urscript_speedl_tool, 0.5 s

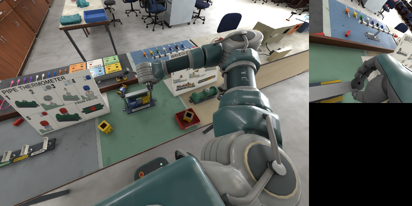R -25 481 429, -1 100 1, 27 0 96, 21, tips 15 27 124, 24 64 125, 7 64 126, -9 40 58, -21 40 52. Base. Head -24 57. Camera 649, 0 84 54, 100 0 0

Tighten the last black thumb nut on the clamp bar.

speedl(in_tool([0.001, -0.001, 0.000, 0.00, -0.01, 2.07]), a=5)
rq_move(238)
set_thumb([0.000, 0.000, 0.000])
set_index([0.000, 0.000, 0.000])
set_middle([-0.001, 0.002, 0.000])
set_ring([-0.002, 0.002, -0.001])
set_little([-0.001, 0.003, -0.003])
set_base([0.000, 0.000, 0.000])
set_head([0.00, 0.00])
